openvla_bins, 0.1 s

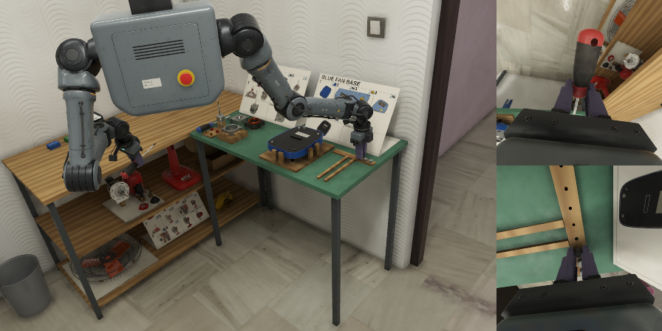R 485 -45 1759, 11 85 51, 72 -42 55, 15. L -457 -18 1689, 15 59 79, -82 -37 43, 27. Base. Camera 933, -11 -86 -51

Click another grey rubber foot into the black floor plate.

126 115 121 128 128 128 1 128 128 128 128 128 128 0 128 128 128
